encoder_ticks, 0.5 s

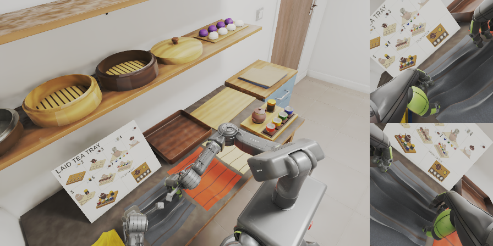R joints 91 0 -89 99 54 -95 99, 437 113 33, 0 3 -100, 100 -2 0, 50, tips 15 18 125, 21 75 125, 4 90 126, -13 77 122, -28 79 109. L joints 83 78 -81 120 69 -61 38, 457 306 30, 0 -2 -100, -99 17 0, 44, tips 15 -18 124, 21 -75 126, 4 -80 125, -12 -77 122, -28 -78 109. Torso joints 242. Base. Camera -31 410 939, 56 -50 -66, -73 -67 -11
3078,2049,1034,3176,2659,963,3172,50,15,18,125,21,75,125,4,90,126,-13,77,122,-28,79,109,2995,2932,1122,3419,2830,1352,2484,44,15,-18,124,21,-75,126,4,-80,125,-12,-77,122,-28,-78,109,242,0,0,2048

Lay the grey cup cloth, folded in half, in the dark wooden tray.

3075,2050,1031,3174,2655,967,3171,38,15,20,125,21,74,125,4,80,125,-13,76,122,-28,78,109,2990,2926,1120,3411,2825,1358,2483,43,15,-18,124,21,-76,126,4,-76,125,-13,-77,122,-28,-78,109,242,0,0,2048
